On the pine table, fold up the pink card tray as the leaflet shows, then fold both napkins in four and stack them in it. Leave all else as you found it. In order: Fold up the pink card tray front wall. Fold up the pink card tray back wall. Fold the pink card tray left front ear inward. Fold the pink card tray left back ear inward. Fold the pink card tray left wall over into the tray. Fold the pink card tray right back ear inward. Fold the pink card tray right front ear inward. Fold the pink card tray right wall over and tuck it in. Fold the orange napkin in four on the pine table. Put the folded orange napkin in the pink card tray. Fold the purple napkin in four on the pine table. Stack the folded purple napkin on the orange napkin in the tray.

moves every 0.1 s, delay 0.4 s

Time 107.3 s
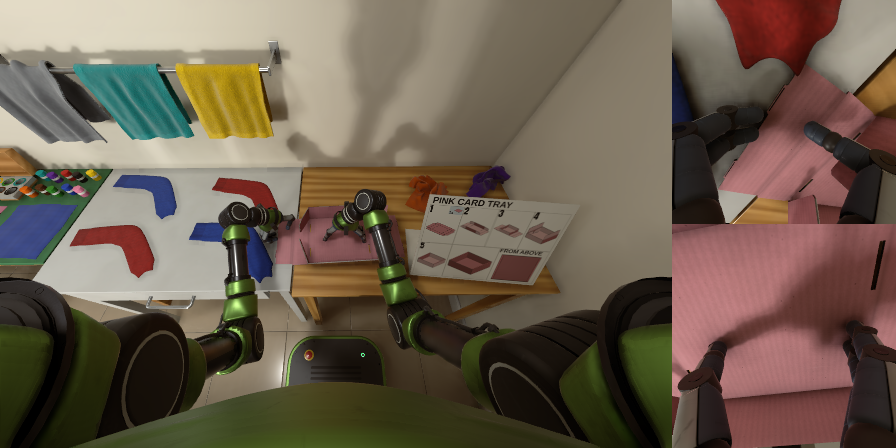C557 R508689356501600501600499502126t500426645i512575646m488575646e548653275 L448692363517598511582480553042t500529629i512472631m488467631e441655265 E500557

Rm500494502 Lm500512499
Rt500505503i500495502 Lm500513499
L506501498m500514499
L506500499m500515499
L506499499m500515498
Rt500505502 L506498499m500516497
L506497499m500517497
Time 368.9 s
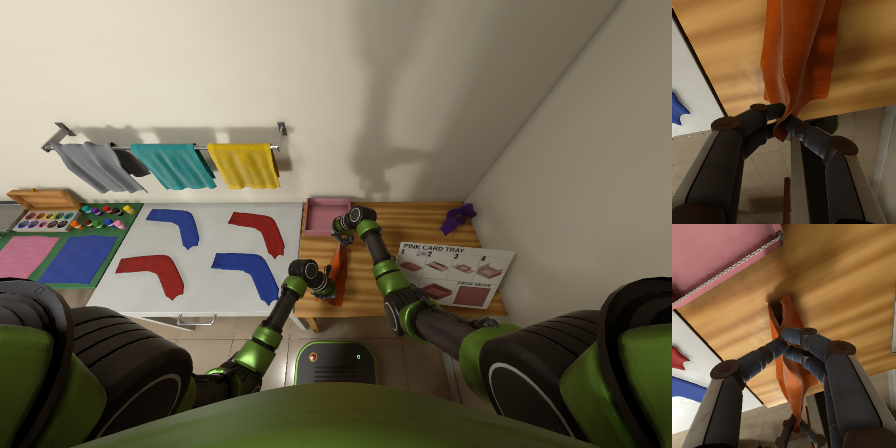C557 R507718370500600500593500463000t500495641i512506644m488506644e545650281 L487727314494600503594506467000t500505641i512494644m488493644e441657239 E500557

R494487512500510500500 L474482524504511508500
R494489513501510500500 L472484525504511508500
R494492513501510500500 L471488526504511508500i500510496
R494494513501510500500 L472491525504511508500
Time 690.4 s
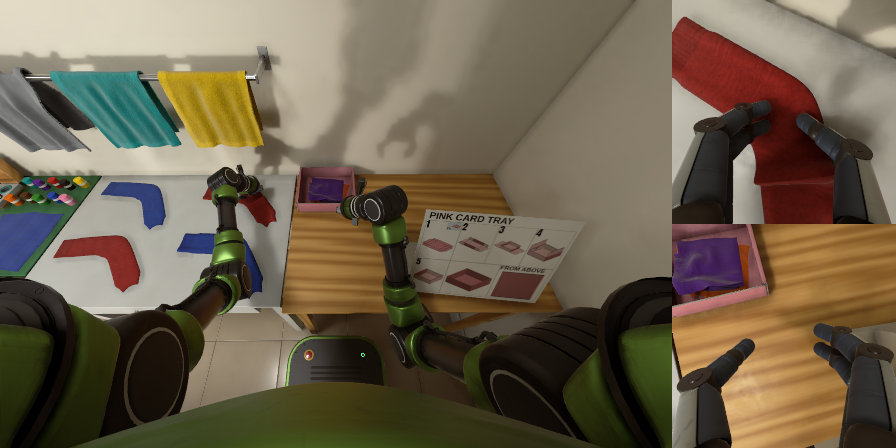C557 R519648356518586547598490482065t500458645i512540647m488541647e548655265 L405687411467585540589514544028t500523645i512477647m488477646e431641297 E500557

L497501507500496501500
L496501507501495501500m500501500
L497501507t500502500
L497501506500496500500
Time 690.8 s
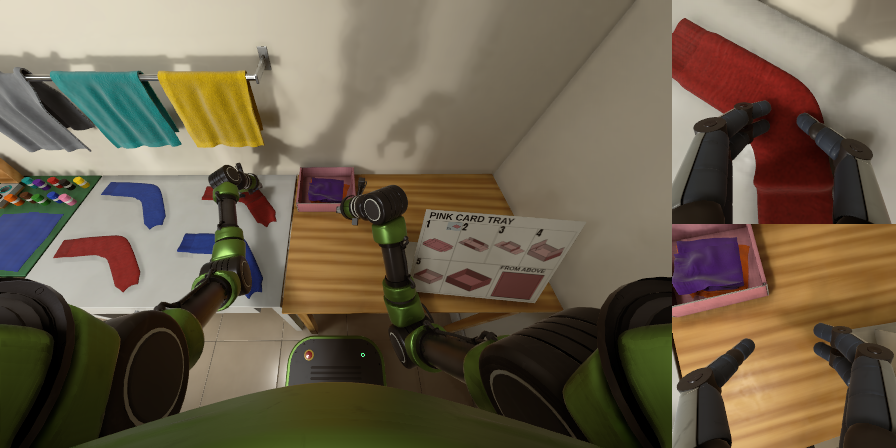C557 R519648356518586547598490482065t500458645i512540647m488541647e548655265 L404687413465585539587514548029t500523646i512477647m488477646e430639299 E500557

L497501506500496500500
L498500505t500503501
L498500504500497500500
hold
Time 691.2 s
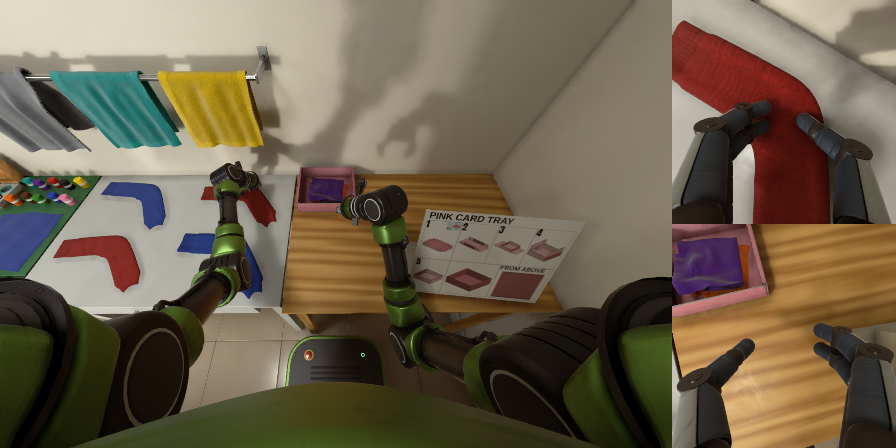C557 R519648356518586547598490482065t500458645i512540647m488541647e548655265 L403687415463585538584514552028t500523645i512477647m488478646e430638301 E500557

hold
L500501500
hold
hold
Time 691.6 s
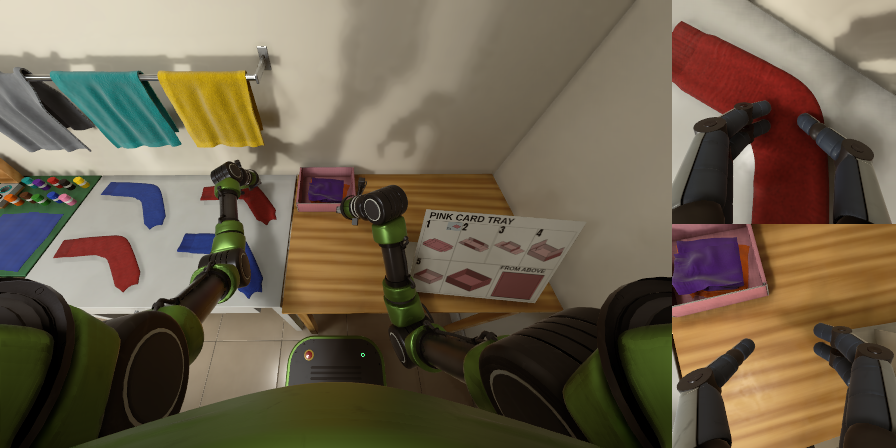C557 R519648356518586547598490482065t500458645i512540647m488541647e548655265 L402687417462585536583514554029t500524645i512477647m488478646e430637303 E500557

hold
Rt500498500i500502500m500502500 L501497497
Rt500496500i500504500m500503500 L501493495
R501500498m500503500 L502488493
Rt500496500i500504500m500504500 L502485491501501500500t500499500
R502499497 L502483490
R502499497t500497500i500504500m500504500 L503484488501501499500t500501499i500497500m500497500
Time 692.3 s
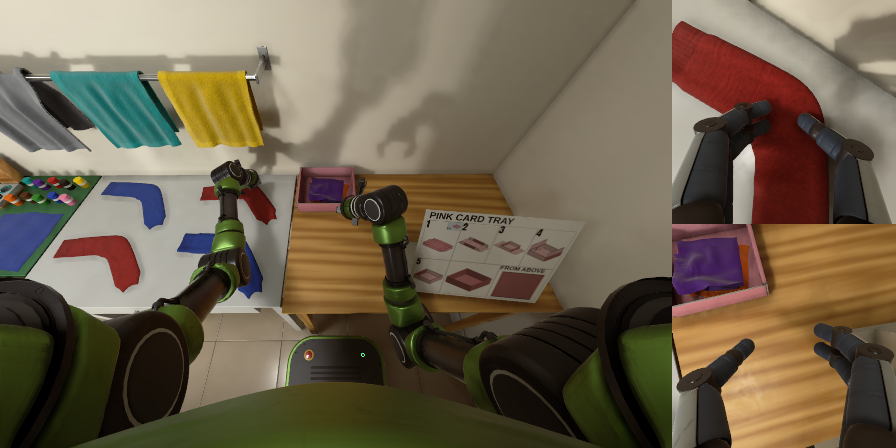C557 R519648356518586547598490482068t500457645i512542647m488542647e548655265 L402687417462585536583514555030t500525646i512477647m488478646e430637303 E500557

R502499497 L503484488501501499500
R502500497t500497500i500504500m500504500 L504486486500502498500t500503500i500496500m500496500
R502499497 L504485484500502498500t500504500i500496500m500495500
R502499496500501500500t500496500i500503500m500503500 L505486482499502498500t500504500i500496500
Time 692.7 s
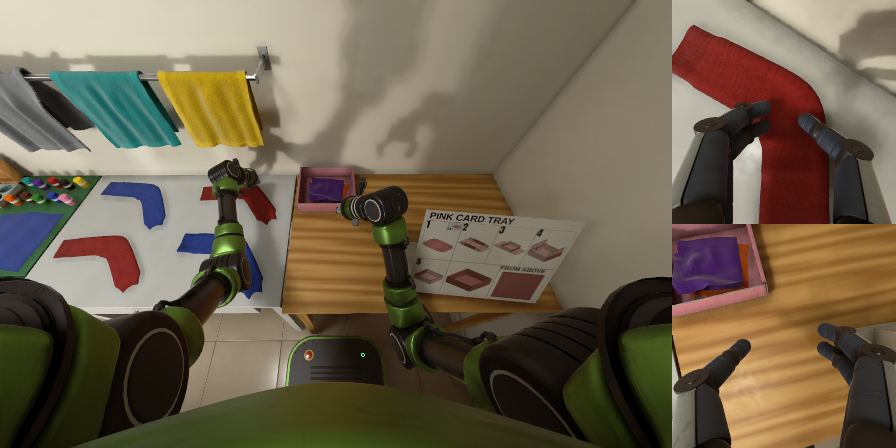C557 R519648355518586547598490482075t500453645i512545647m488545647e548655265 L402683414462585537583513554030t500525646i512477647m488478646e430638301 E500557

R502499496 L506486480499502498500t500506500i500495500m500494500
R502500495t500496500i500503500m500503500 L506486479499502498500t500504500m500496500
R502500496500501500500 L507487477499502498500t500506500i500494500m500494500
R502500495t500497500i500504500m500504500 L507487476499503498500t500504500i500496500m500496500
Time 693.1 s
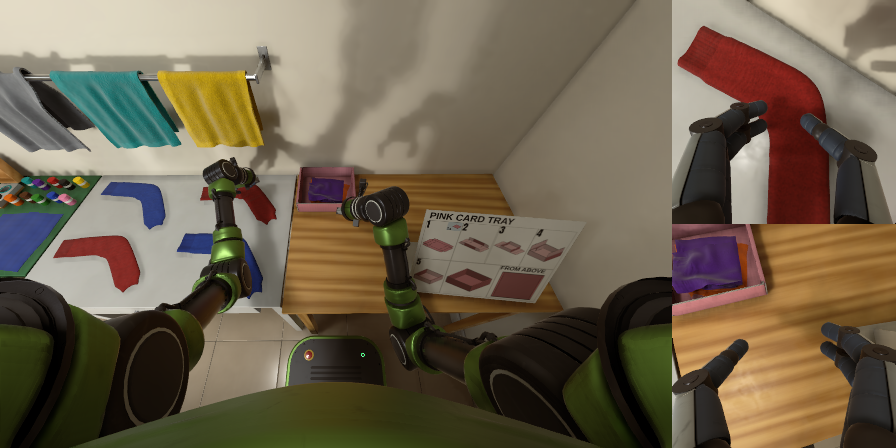C557 R519648355518586547598490482082t500450645i512549647m488549647e548655264 L404678409465586538584511552039t500529645i512472647m488472647e431641296 E500557

R502500495 L508487475499503498500t500506500i500494500m500494500
R502499495500501500500t500497500i500504500m500504500 L508487474499503497500t500503500i500496500m500496500
R503499495 L509487473t500506500i500493500m500494500
R503499495t500496500i500504500m500504500 L509488472499502497500t500504500i500496500m500496500
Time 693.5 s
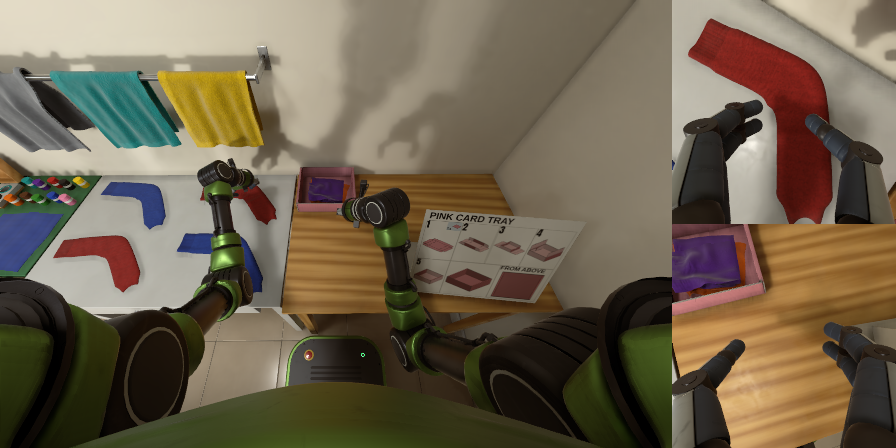C557 R520648353518586547598490481088t500446645i512552647m488552647e549655263 L406674403468587538586510550051t500535645i512467647m488467647e431644292 E500557

R503500495500501500500 L510488472499502497500t500507500i500493500m500493500
R503500495t500496500i500503500m500503500 L510488473500503497500t500504500i500497500m500496500
R502500495500501500500 L511488473500503498500t500507500i500493500m500493500
R502499494500501500500t500497500i500503500m500503500 L510488474500503498500t500503500i500496500m500496500
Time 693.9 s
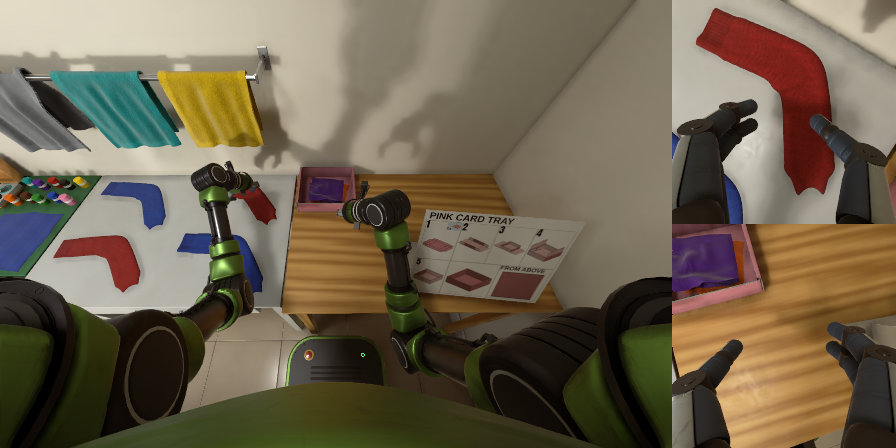C557 R520648352519586547597490480095t500443646i512556647m488556647e549656262 L408670395471588538588508548062t500540645i512461647m488461647e432647286 E500557

R502499494500502500500 L511489474t500507500i500493500m500493500
R503499494t500497500i500504500m500504500 L511489474499502498500t500503500i500496500m500496500
R503500494 L511489474t500507500i500493500m500493500
R503500494501501500500t500496500i500504500m500504500 L511489475500502499500t500504500i500496500m500496500
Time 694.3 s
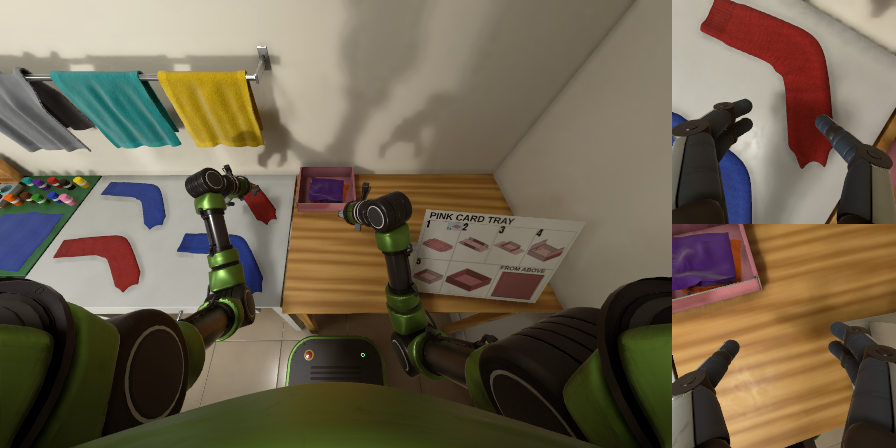C557 R521648351519586547597490479102t500440646i512559647m488559647e549656261 L412666386475589539589505545074t500546646i512455647m488455647e434650281 E500557

R502500495i500503499 L512490476500502499500t500507500i500493500m500493500
R502499495500501500500t500497500i500503499m500503500 L512490476500502499500t500504500i500496500m500496500
R502499495500501500500t500498500 L512490476500502499500t500507500i500493500m500493500
R502499495t500497500i500503500m500503500 L512491477500502499500t500504500i500496500m500496500
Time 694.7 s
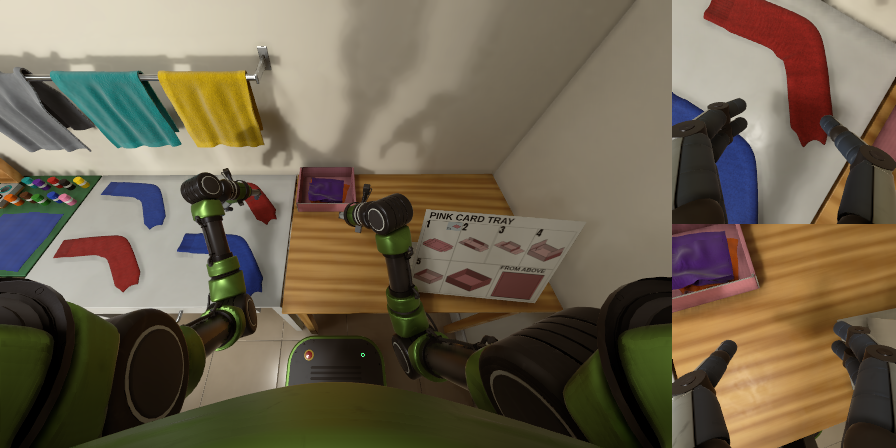C557 R522648349520586546597490478109t500436646i512562647m488562647e550656259 L415663378477589539590504543086t500552646i512449647m488449647e435652276 E500557

R502500494500501500500 L512492478500502499500t500507500i500493500m500493500
R502499494500502500500t500497500i500504500m500503500 L512492479500502499500t500504500m500496500
R502499494 L512492479500502498500t500506500i500493500m500493500
R502499495t500497500i500503500m500503500 L512492480
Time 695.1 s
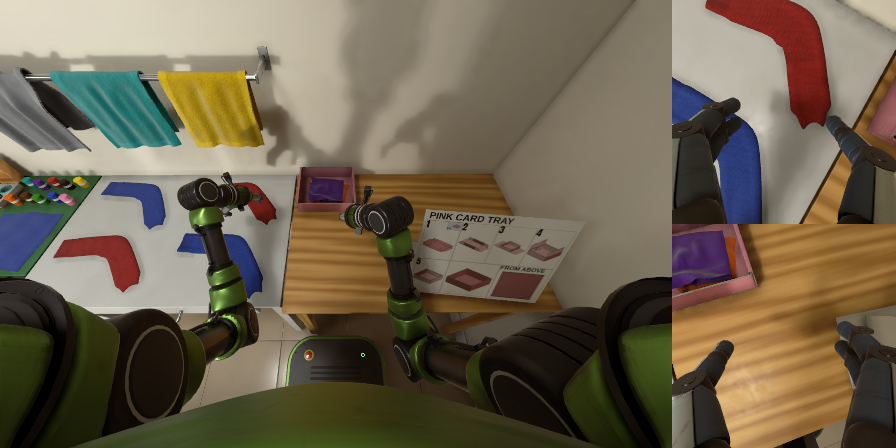C557 R522648348520586546597490477116t500433646i512565647m488566647e550656258 L419660371479589540591503541099t500559646i512443647m488443647e437654271 E500557

R502500495 L511493481t500506500i500494500m500494500
R502500496500501500500t500497500i500503500m500503500 L511494482500501499500t500505500m500496500
R502500496 L510494483t500506500i500495500m500494500
R502499496t500497500i500503500m500503500 L510494484500502499500i500496500
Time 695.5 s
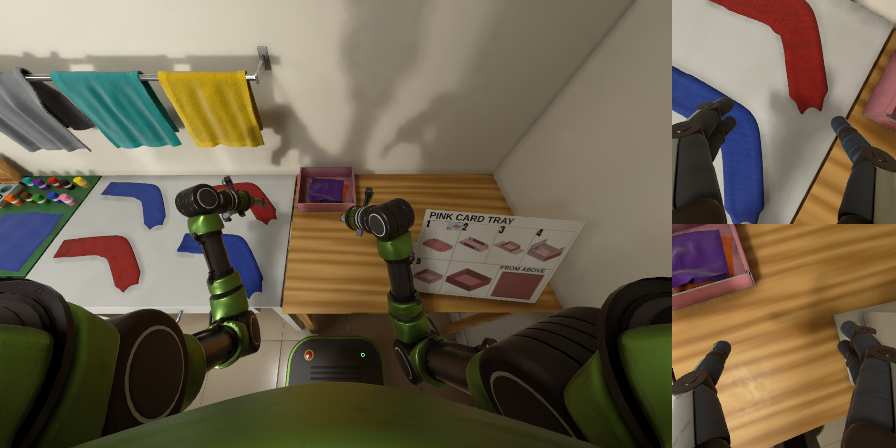C557 R523648347521586546596490475123t500430645i512570646m488569647e551656257 L422658365481590540592501539112t500565646i512436647m488436647e438655266 E500557

R502499496 L509495486t500505500i500494500m500495500
R501499496 L508496488t500504500m500497500
L506497491i500498500
hold
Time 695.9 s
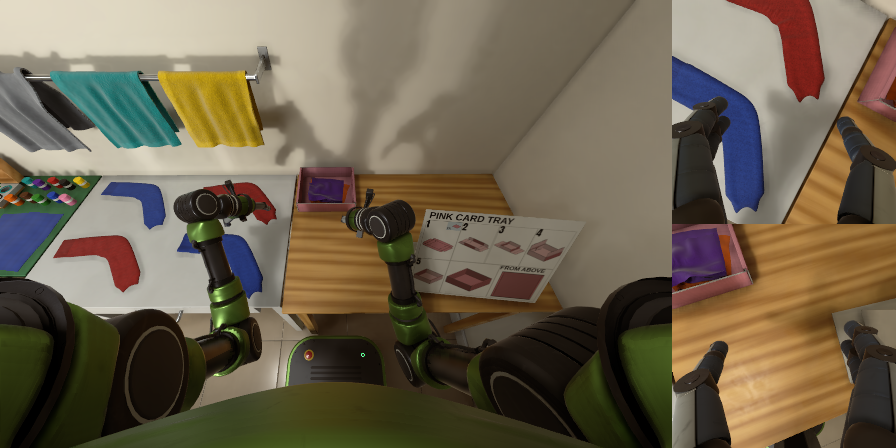C557 R523648346522586546596490474126t500426645i512573646m488573647e551657256 L426656360483590541592501538125t500571646i512430647m488429647e439656263 E500557

hold
R501500499
hold
hold
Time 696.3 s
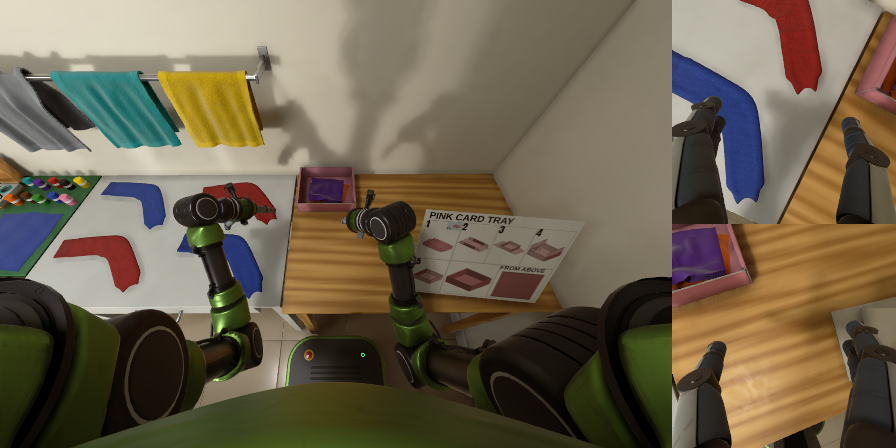C557 R523648345522586546596490474126t500425645i512574646m488574647e551657256 L427655357483590541593500537126t500575646i512426647m488426647e440656261 E500557

hold
hold
hold
R501499499
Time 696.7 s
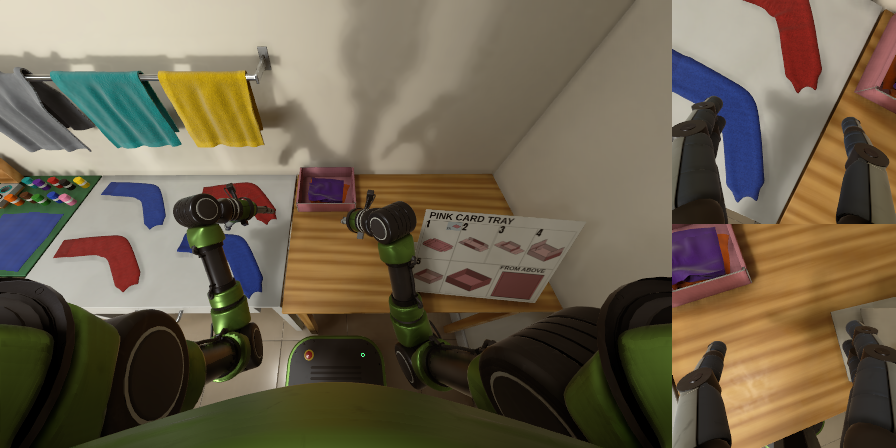C557 R524648345522586546596489474126t500425645i512574646m488574647e551657256 L428655356484590541593500537126t500575646i512426647m488426647e440656260 E500557

hold
hold
hold
hold
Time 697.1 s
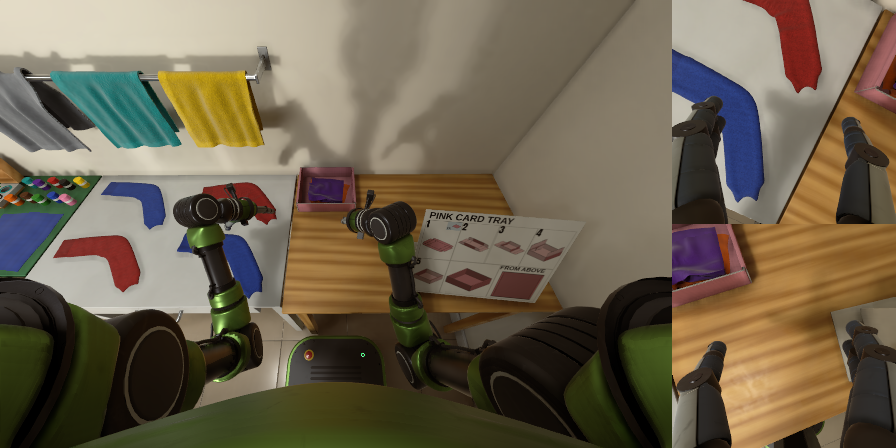C557 R524648345522586546596490474126t500425645i512574646m488574647e551657256 L428655356484590541593500537126t500575646i512426647m488426647e440656260 E500557

done
